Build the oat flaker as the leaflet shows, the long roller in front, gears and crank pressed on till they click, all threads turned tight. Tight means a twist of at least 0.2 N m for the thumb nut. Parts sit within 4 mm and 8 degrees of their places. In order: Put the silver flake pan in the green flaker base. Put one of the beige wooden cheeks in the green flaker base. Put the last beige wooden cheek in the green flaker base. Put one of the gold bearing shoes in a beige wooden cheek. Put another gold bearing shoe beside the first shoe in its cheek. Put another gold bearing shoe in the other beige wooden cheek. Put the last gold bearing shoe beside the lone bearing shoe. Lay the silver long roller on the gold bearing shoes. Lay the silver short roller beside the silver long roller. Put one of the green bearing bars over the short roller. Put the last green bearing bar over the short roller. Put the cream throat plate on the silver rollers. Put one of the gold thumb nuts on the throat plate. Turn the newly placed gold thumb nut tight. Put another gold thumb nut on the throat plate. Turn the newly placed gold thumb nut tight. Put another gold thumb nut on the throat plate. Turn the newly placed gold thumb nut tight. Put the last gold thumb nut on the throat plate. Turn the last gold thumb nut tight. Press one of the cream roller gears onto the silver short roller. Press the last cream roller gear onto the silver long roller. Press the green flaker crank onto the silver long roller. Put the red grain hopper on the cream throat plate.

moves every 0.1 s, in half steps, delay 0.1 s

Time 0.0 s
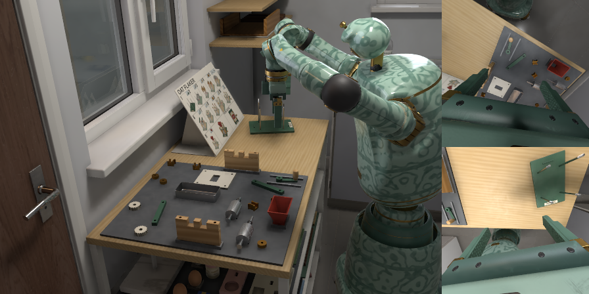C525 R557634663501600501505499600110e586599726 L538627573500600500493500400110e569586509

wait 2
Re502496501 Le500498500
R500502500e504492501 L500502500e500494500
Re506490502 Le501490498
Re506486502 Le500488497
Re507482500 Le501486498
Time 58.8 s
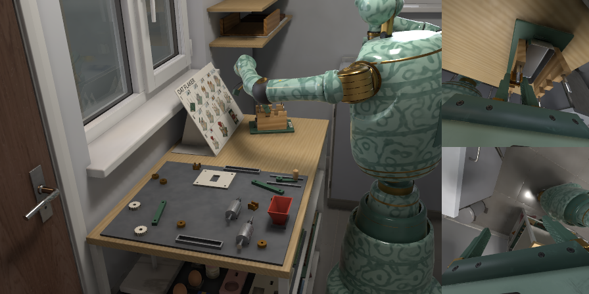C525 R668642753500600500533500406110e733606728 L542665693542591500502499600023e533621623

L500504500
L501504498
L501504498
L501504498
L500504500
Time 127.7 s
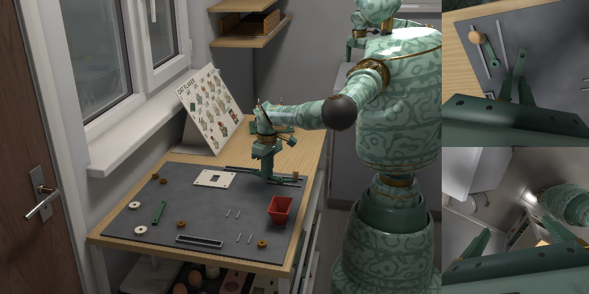C525 R655642768500600500546500411110e723607751 L530677580500600500437500423015e568604522

L513470600500486500500
L513474602500486500500
L513474602501486498500e428514566
L513474602503486500500
L513474602502486501500
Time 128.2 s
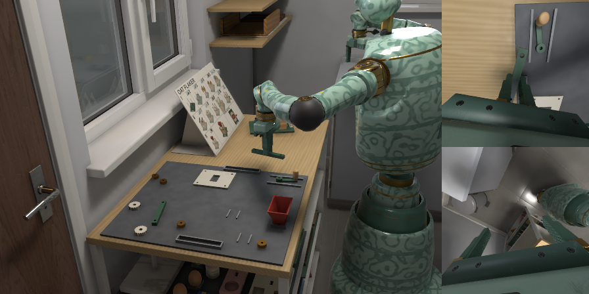C525 R655642768500600500546500411110e723606751 L533669608500600500448500415015e549608538

L514476601500486500500
L511474601500486500500
L513474602502486501500
L514474601502486501500
L514474598503486500500
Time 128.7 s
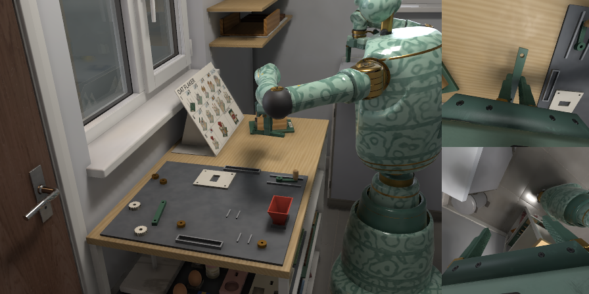C525 R655642768500600500546500411110e723606751 L536663633500600500459500409015e537608559

L513474600503484500500
L513474600502484501500
L513474602502486501500
L514474601502488501500
L511474601502486501500
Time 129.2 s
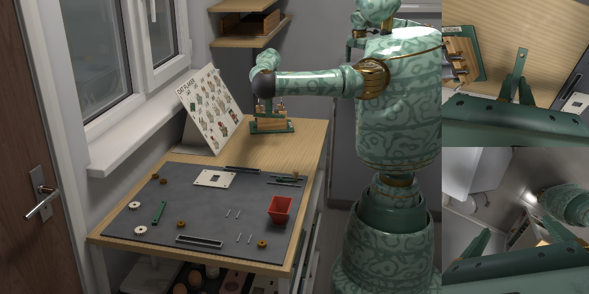C525 R655642768500600500546500411110e723606751 L540655664500600500473500404015e531602593

L511474601503486500500
L511472601503486500500
L513474600502486501500
L511474601502486501500
L513478600502486501500
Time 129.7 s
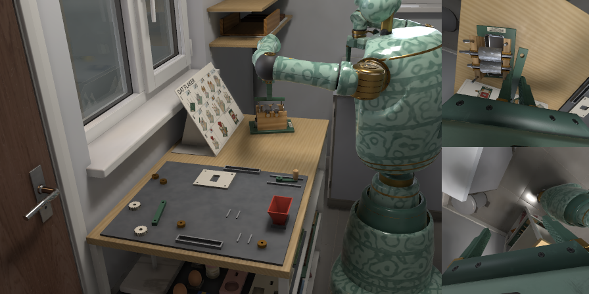C525 R655642768500600500546500411110e723606751 L544649689501600499485499401015e536596615

L511482598503486502500
L508498589503488502500
L507516573504488501500
L505532544
L500538517502496501500
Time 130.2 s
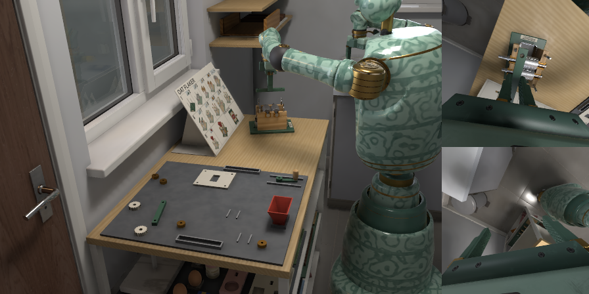C525 R655642768500600500546500411110e723606751 L547649713500600500497500400015e550596640

L496526502
hold
hold
hold
L501502498
L501506498
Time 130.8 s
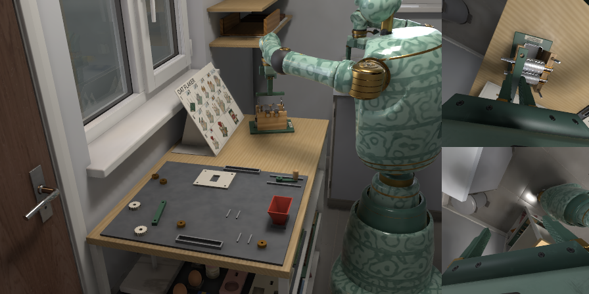C525 R655642768500600500546500411110e723606751 L546653714500600500498500400015e552599642

L500510500
L500510500502500501500
L501510498
L500510497
L498510499
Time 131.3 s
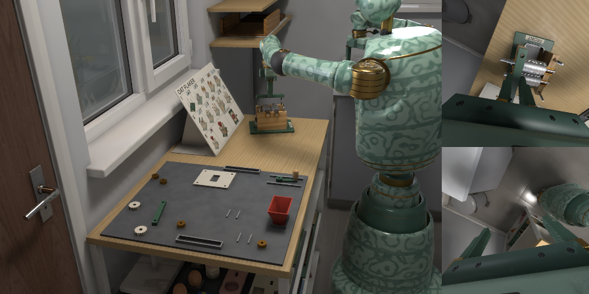C525 R655642768500600500546500411110e723606751 L547656714499600501498501400015e551601641

hold
L503500500
hold
hold
L500516500
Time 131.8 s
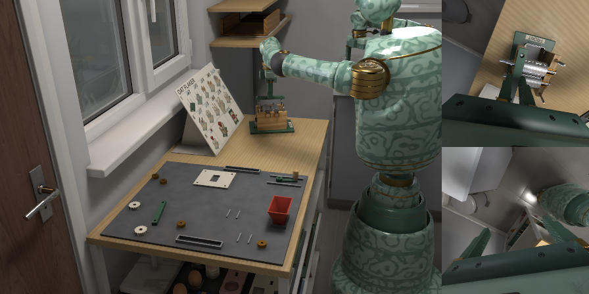C525 R655642768500600500546500411110e723606751 L546658714499600501498501400015e551602641

L500530500
L501530498
L501520498500500500511
L501510498
L500502500
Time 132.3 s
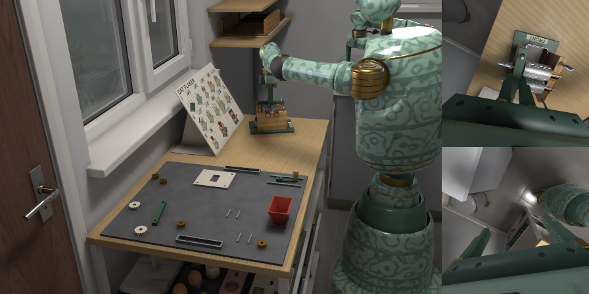C525 R655642768500600500546500411110e723606751 L546664714500600501498501400015e551605642

hold
hold
hold
L501494498500502500500
L501476496500504500500
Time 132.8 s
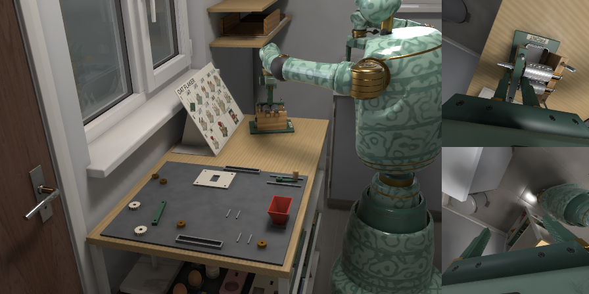C525 R655642768500600500546500411110e723606751 L546664714500600501498501400026e551605642

L497456488500506500500
L491456458500516500500
L486468429500524500500
L481486406498528499500
L478500396498532499500
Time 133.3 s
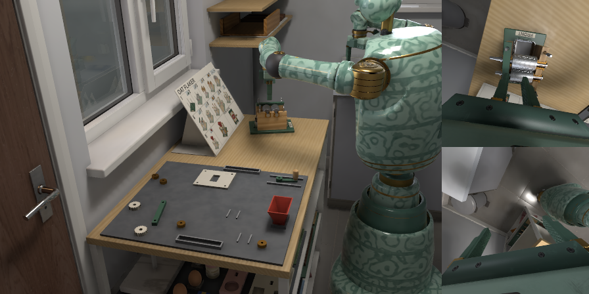C525 R655642768500600500546500411110e723606751 L544655703499600501484501401026e541600627

L478508393498532499500
L477512395498532499500e463520400
L475514394497532498500e471524398
L472514394497532498500e479522399
L471514393497534500500e486520399
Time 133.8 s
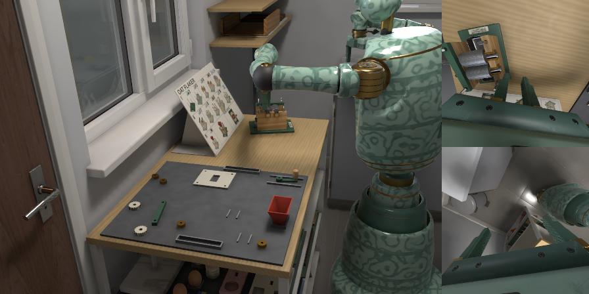C525 R655642768500600500546500411110e723606751 L537658674499600501455501411026e531605599

L468512396497532500500e495518401
L465512394498532499500
L463512397498532499500
L460514400498532499500
L456514399498532499500
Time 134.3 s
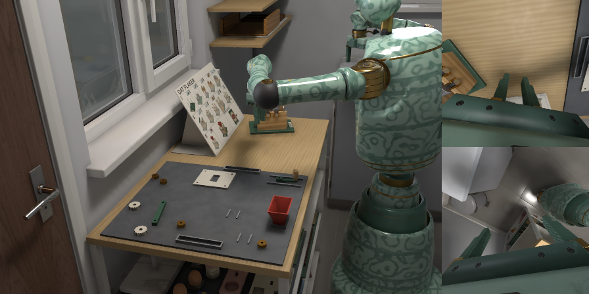C525 R655642768500600500546500411110e723606751 L529661649499600501432500427026e532609576

L453514402497532500500
L452512404497532500500
L447512405498532499500
L444512408498532499500
L443512409500532500500
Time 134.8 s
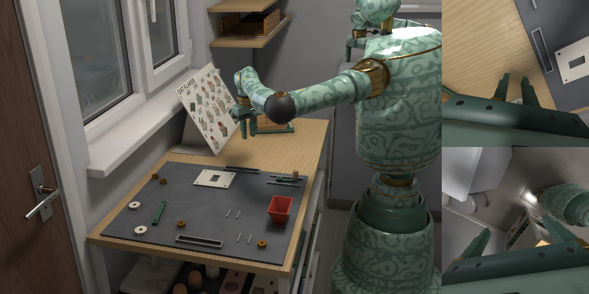C525 R655642768500600500546500411110e723606751 L516664622500600501413500451026e539612553

L442512411499530502500
L442514411499530502500
L447518417500530500500
L458524436500526500500
L473526457499518502500
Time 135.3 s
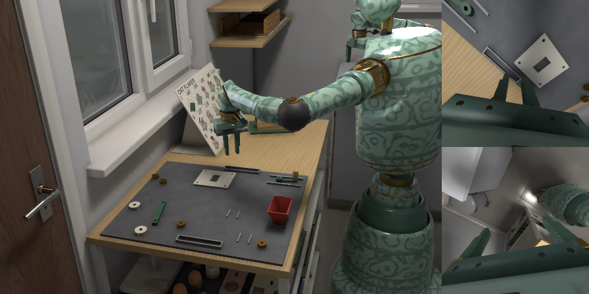C525 R655642768500600500546500411110e723606751 L500668598501600501402501478026e546612542

L487516478499510502500
hold
hold
hold
hold
L502500501
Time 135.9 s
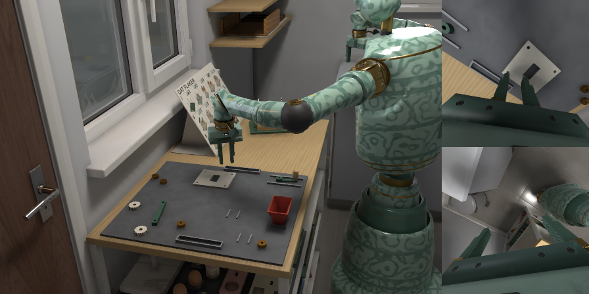C525 R655642768500600500546500411110e723606751 L496672592500600500401500487026e547613541

L503500502
hold
hold
hold
B499502499
B497508495
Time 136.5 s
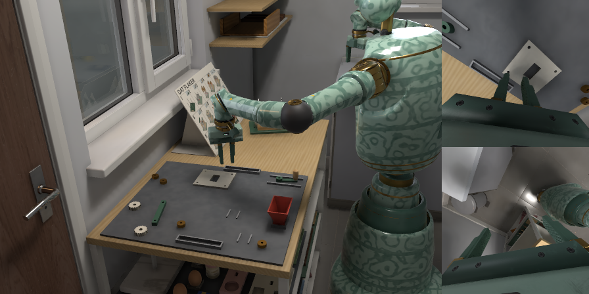C525 R655642768500600500546500411110e723606751 L497672592500600500401500487026e547613541

B494516488
B491524482
L500500497 B488531477
B486536473
B485540469
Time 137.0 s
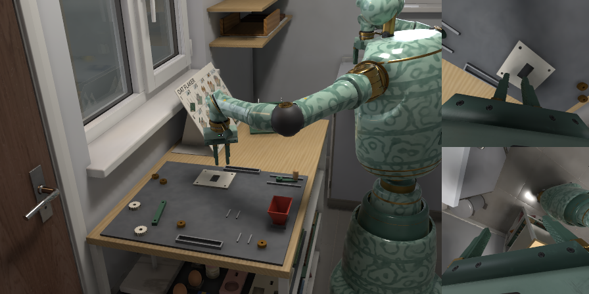C525 R661642755500600500540500408110e727606737 L492672590500600500400500493026e540613536

B484544467
B483544468
B483543467
B485540469
B487536473
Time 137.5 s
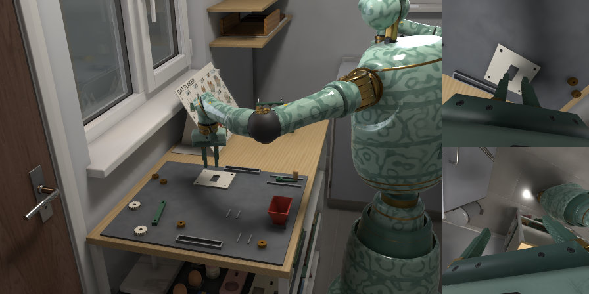C525 R671642729500600500528500404110e734606704 L482672586500600500400500506026e524613527

B488531477
B491523483
B494515489
hold
hold
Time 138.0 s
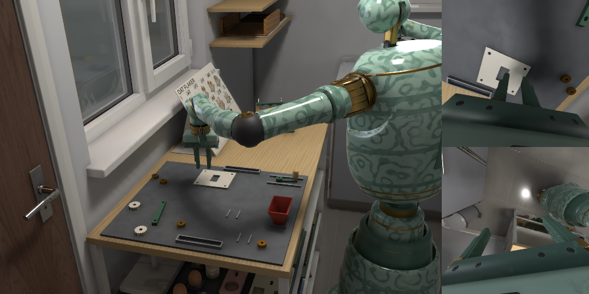C525 R675642715500600500522500402110e736606682 L477672585500600500401500513026e513613523

hold
hold
hold
L486500482
L473500462
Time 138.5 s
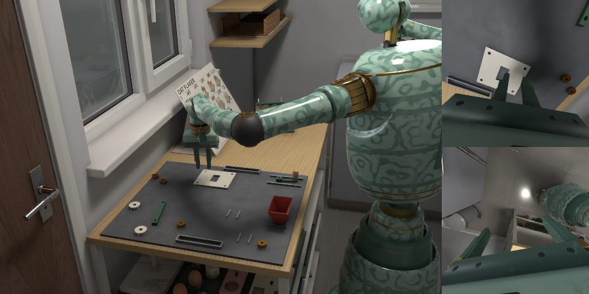C525 R675642715500600500522500402110e736606682 L476672585500600500401500513026e513613523

L459502444
L449502431
L444502425
L444502425
L443502422
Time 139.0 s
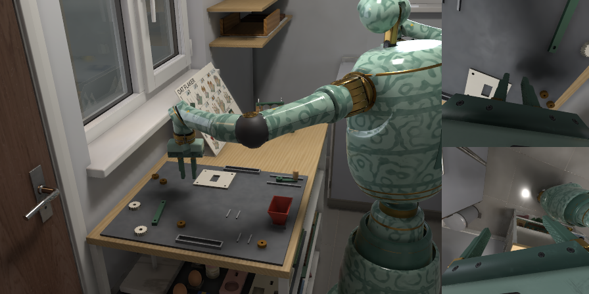C525 R675642715500600500522500402110e736606682 L463673567501600500401501513026e515612518

L442502424
L442502424
L444506425
L448514433
L455522443
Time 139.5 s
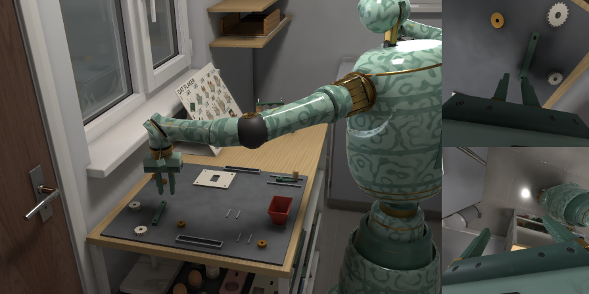C525 R675642715500600500522500402110e736606682 L448674546501600501401501512026e515612519

L477532468
L492536487
L498522499
hold
hold
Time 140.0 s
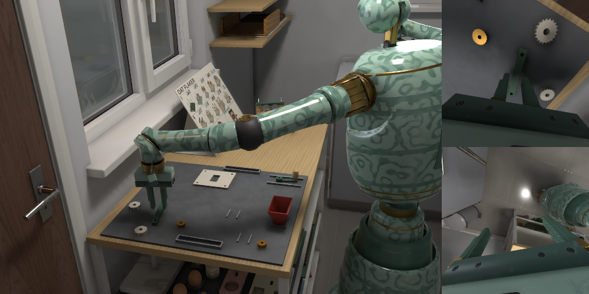C525 R675642715500600500522500402110e736606682 L443681540501600500401500512026e513616524

hold
L497510500
L497522500500502500500
L499524502
L499516502
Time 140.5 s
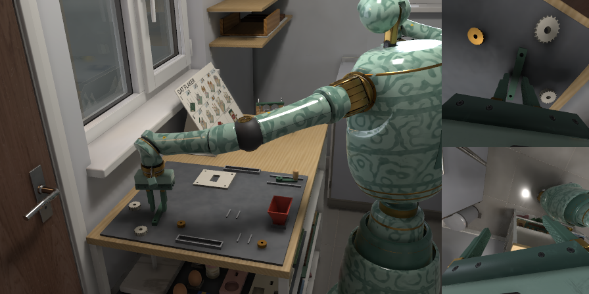C525 R675642715500600500522500402110e736606682 L443684540500600500401500513026e512617526

L500508500
hold
hold
L501500498499500502474
hold
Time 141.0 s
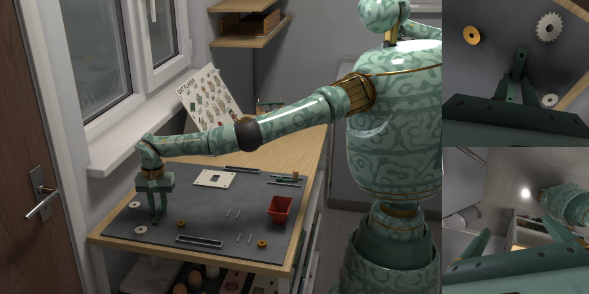C525 R675642715500600500522500402110e736606682 L443686541500600500401500513024e512618526

hold
L500498500
L500494500
L502476501
L506458509501504498500
L524452531501512498500
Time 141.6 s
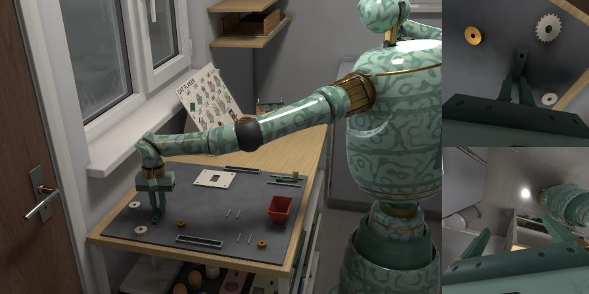C525 R674642715500600500522500402110e736606682 L443684541500600500401500513015e513618525

L545460557500522500500
L557468573500526500500
L564476581501528498500
L566480585502528497500e499486494
L565482584502528497500
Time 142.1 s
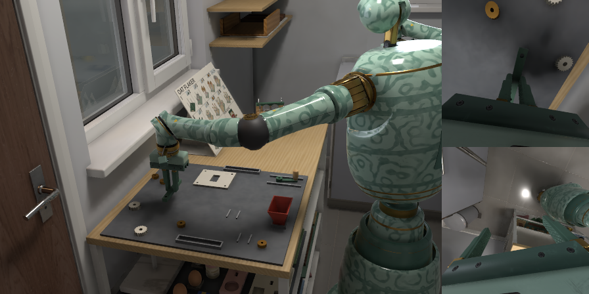C525 R675642715500600500522500402110e736607682 L456674559499600500406499535015e515612517

L563480585501528498500
L566480585501528498500
L566480585500530497500
L563480585500530497500
L565480587501528498500
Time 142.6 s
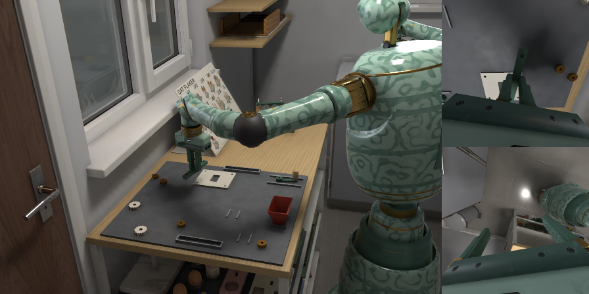C525 R675642715500600500522500402110e736607682 L474668582500600500419500559015e513612522

L565480584500528500500
L565480584500528500500
L566480585501528498500
L563480583501528498500
L563480583500528500500
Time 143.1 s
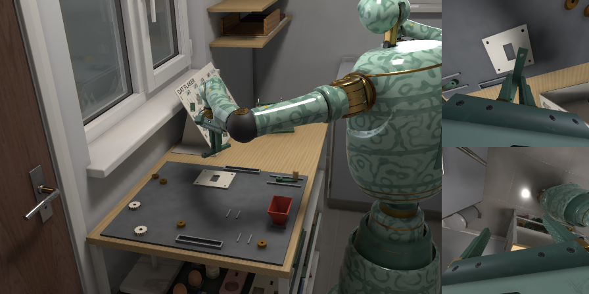C525 R675642715500600500522500402110e736607682 L491663605500600500438500578015e508614537

L563480583500528500500
L566480582501528498500
L565480584503528500500
L565480584503528500500
L564480581500526500500
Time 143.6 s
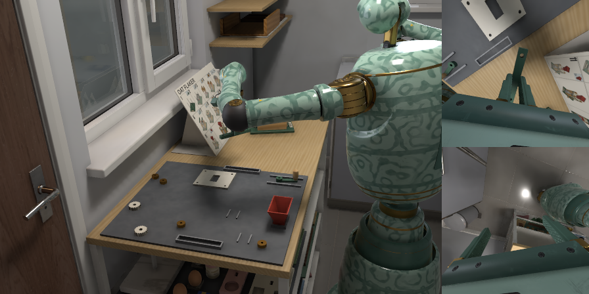C525 R675642715500600500522500402110e736607682 L507658626500600500459500591015e507614554

L563478583500528500500
L563478583501528498500
L564480581503528500500
L563480580502528501500
L561482579502526501500
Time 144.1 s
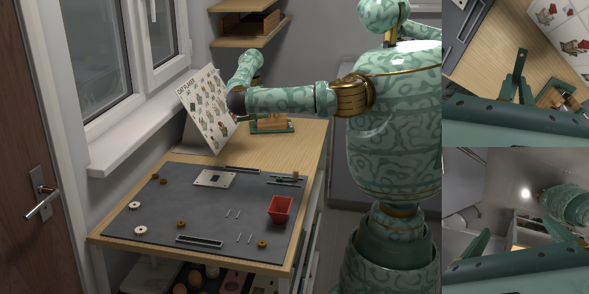C525 R675642715500600500522500402110e736607682 L526652651500600500487500599015e513611584

L552484564502520501500
L536488545503516500500
L518492523
hold
L500498500500500500500
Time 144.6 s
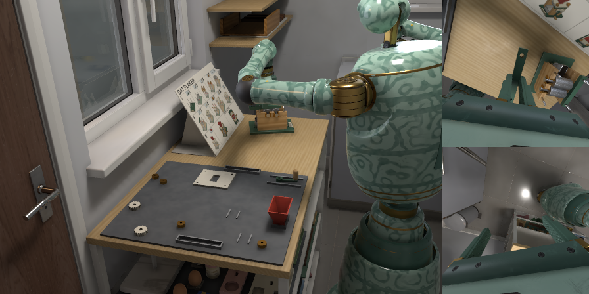C525 R675642715500600500522500402110e736607682 L536650664500600501502499600015e518609595

L501500498
hold
B503494500
B509484499
B514475499
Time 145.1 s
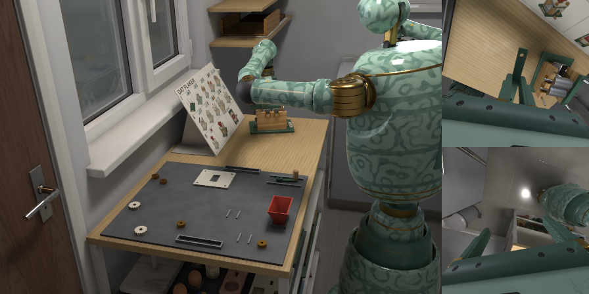C525 R675642717500600500522500402110e738607686 L537649665500600501502499600015e520609599

B518468499
B520463499
B520463499
B518467499
B515474500
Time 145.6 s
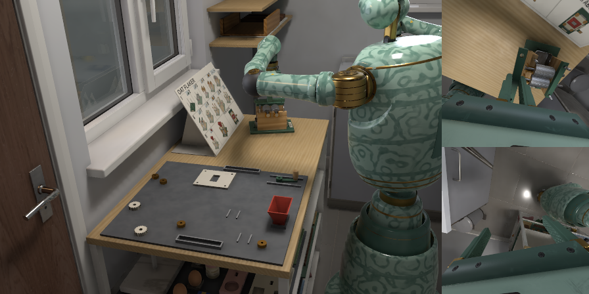C525 R682642735500600500521500402110e743607702 L544650685500600501502499600015e525609616

B510483500
hold
hold
hold
hold
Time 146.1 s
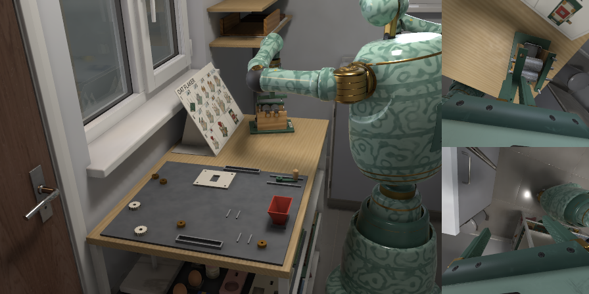C525 R685642743500600500521500402110e746607710 L546650693500600501502499600015e528609624

hold
hold
hold
L498500499
L498504499
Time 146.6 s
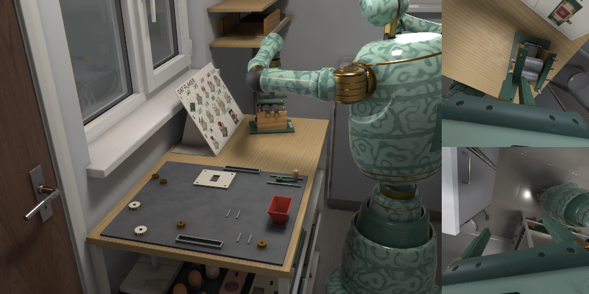C525 R685642743500600500521500402110e746607710 L546650693500600501502499600015e528609624

L498514499
L498522499
L500516500
hold
hold
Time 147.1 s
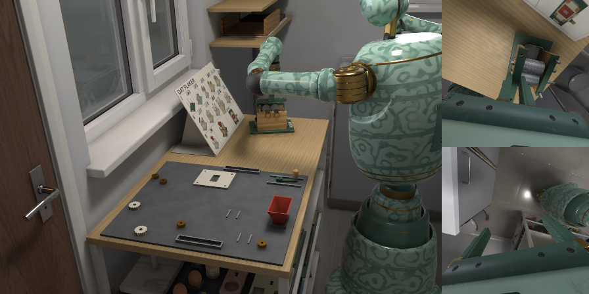C525 R685642743500600500521500402110e746607710 L546653693500600501502499600015e528612624

hold
L501500498
L501504498
L501508498502500501500
L503510500500500503500
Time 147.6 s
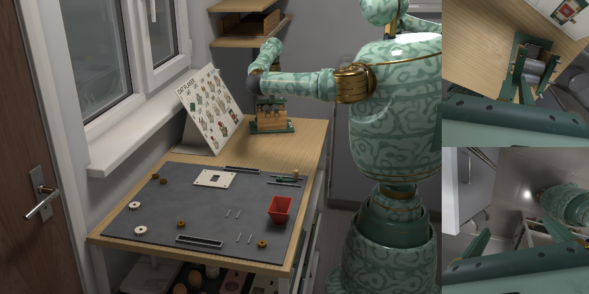C525 R685642743500600500521500402110e746607710 L546654693500600501502499600015e528613624

L503508500
L500508500
L500510500
L501510498
L501508498
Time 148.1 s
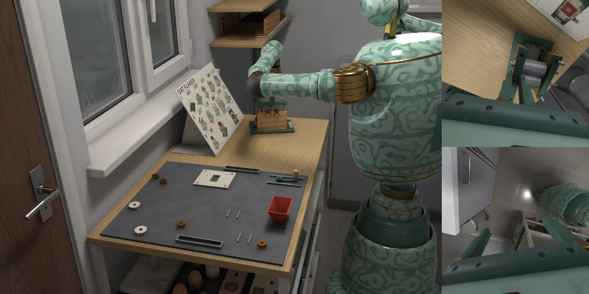C525 R685642743500600500521500402110e746607710 L546657693499600501502499600015e528614624

hold
hold
hold
L500514500
L500528500
L501528498
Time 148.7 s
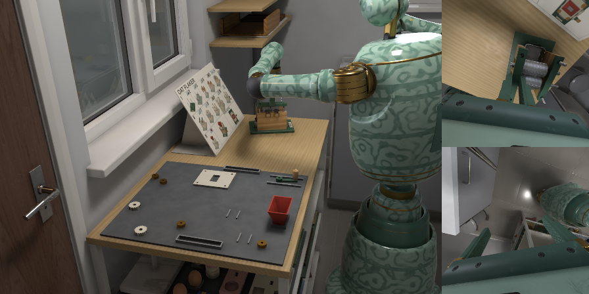C525 R685642743500600500521500402110e746607710 L546659693499600501502499600015e529616624

L501520498500500500511
L501510498
hold
hold
L500496500
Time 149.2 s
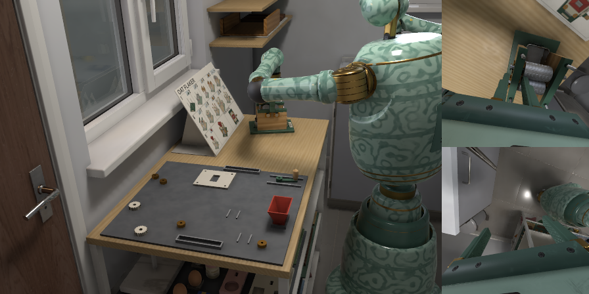C525 R685642743500600500521500402110e746607710 L546664693499600501502499600026e529619623

L498480496
L496464485
L485470454500504500500
L473488422500506500517
L468502403500506500500
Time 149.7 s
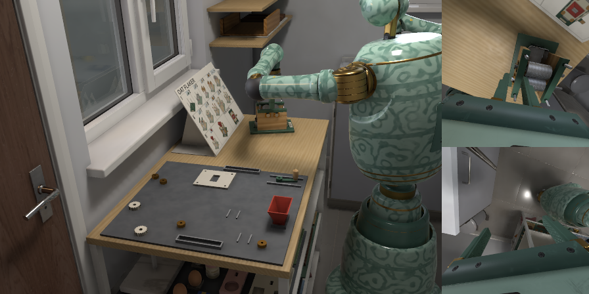C525 R685642744500600500521500402110e746607710 L545659688499600501503499600026e526616619

L465510396498506499500
L464514395498508499500e474518395
L461514396498508499500
L458516396498506499500
L457516397498506499500
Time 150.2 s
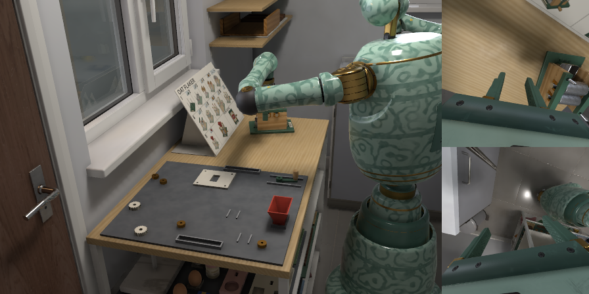C525 R685642743500600500521500402110e746607710 L534662658499600502510498599043e517619585

L456514399498508499500
L455514401498508499500
L451516403498506499500
L448516403498506499500
L445514403499508502500
